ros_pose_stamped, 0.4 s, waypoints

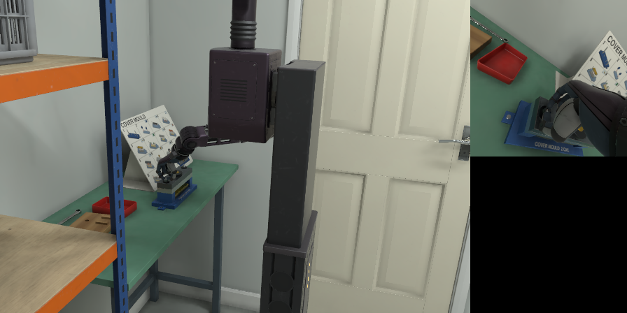R 391 -285 94, 0 1 -100, 95 -31 0, 2, tips 15 29 89, 16 51 92, 6 37 53, -8 36 47, -19 35 43. Base. Camera -247 1107 663, 25 -92 -30, -96 -28 4
pose: {position: {x: 0.3911, y: -0.2854, z: 0.0941}, orientation: {x: -0.808, y: -0.589, z: -0.001, w: 0.003}}
gripper: {position: 0.0023}
thumb: {thumb_x: 0.0148, thumb_y: 0.0291, thumb_z: 0.0893}
index: {index_x: 0.0155, index_y: 0.0507, index_z: 0.0920}
middle: {middle_x: 0.0056, middle_y: 0.0373, middle_z: 0.0530}
ring: {ring_x: -0.0084, ring_y: 0.0361, ring_z: 0.0466}
little: {little_x: -0.0186, little_y: 0.0352, little_z: 0.0430}
base: {forward: 0.0000, left: 0.0000, turn_left: 0.000}

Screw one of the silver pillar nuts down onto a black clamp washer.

pose: {position: {x: 0.3906, y: -0.2858, z: 0.0923}, orientation: {x: -0.642, y: -0.767, z: 0.000, w: 0.000}}
gripper: {position: 0.0096}
thumb: {thumb_x: 0.0143, thumb_y: 0.0245, thumb_z: 0.0892}
index: {index_x: 0.0142, index_y: 0.0559, index_z: 0.0920}
middle: {middle_x: 0.0056, middle_y: 0.0373, middle_z: 0.0531}
ring: {ring_x: -0.0085, ring_y: 0.0355, ring_z: 0.0468}
little: {little_x: -0.0181, little_y: 0.0344, little_z: 0.0437}
base: {forward: -0.0001, left: 0.0000, turn_left: 0.000}
